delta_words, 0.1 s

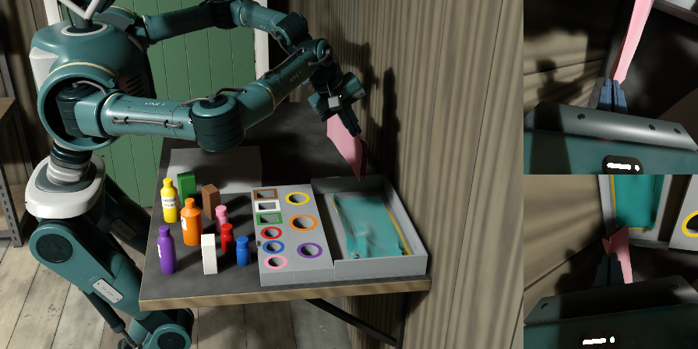R 189 595 1226, 45 88 12, -86 47 -21, 2. L 151 594 1409, 45 89 12, -86 47 -22, 2. Base. Camera 1608, -2 50 87, 100 3 0

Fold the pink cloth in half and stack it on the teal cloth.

R right 13 near 24 tipaway 1 ccw 1 tipright 4 close 2 L right 6 near 25 tipaway 1 ccw 2 tipright 4 close 2 B500500500
